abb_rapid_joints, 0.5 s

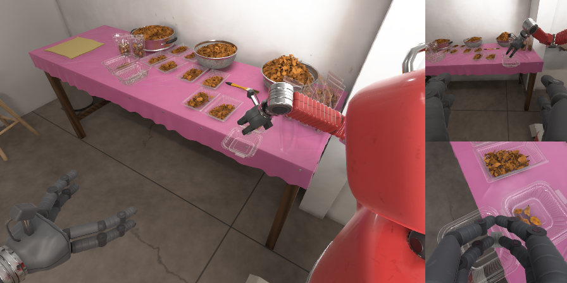R joints 16 58 4 133 41 -101 141, 479 -443 822, 50 -25 -83, -39 -92 4, 0, tips 18 -7 146, 18 6 146, -18 11 147, -18 -11 148. L joints 54 38 -17 106 -70 76 -134, 533 116 1008, 9 -96 -27, -99 -6 -11, 126, tips 18 74 147, 18 -74 147, -18 -74 147, -18 74 147. Torso joints 287. Camera 209 220 1414, 39 -61 -69, -84 -54 0
T_ROB_R: MoveAbsJ [16.2,58.4,3.8,132.6,41.2,-101.0,140.6], vmax, fine, tool0;
T_ROB_R: g_MoveTo 0.0;
T_ROB_R: Set_thumb [18.4,-7.1,146.0];
T_ROB_R: Set_index [18.4,6.0,145.9];
T_ROB_R: Set_middle [-18.4,11.4,147.2];
T_ROB_R: Set_ring [-18.4,-10.9,147.7];
T_ROB_L: MoveAbsJ [53.5,37.9,-16.7,106.0,-70.1,76.0,-134.3], vmax, fine, tool0;
T_ROB_L: g_MoveTo 126.1;
T_ROB_L: Set_thumb [18.4,74.0,146.6];
T_ROB_L: Set_index [18.4,-74.1,146.5];
T_ROB_L: Set_middle [-18.4,-74.1,146.5];
T_ROB_L: Set_ring [-18.4,74.1,146.5];
Set_torso [287.3];

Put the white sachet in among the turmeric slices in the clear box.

T_ROB_R: MoveAbsJ [9.6,62.5,14.2,124.4,57.8,-92.2,115.1], vmax, fine, tool0;
T_ROB_R: Set_thumb [18.4,-4.8,145.2];
T_ROB_R: Set_index [18.4,2.6,144.3];
T_ROB_R: Set_middle [-18.4,4.2,144.6];
T_ROB_R: Set_ring [-18.4,-3.0,144.7];
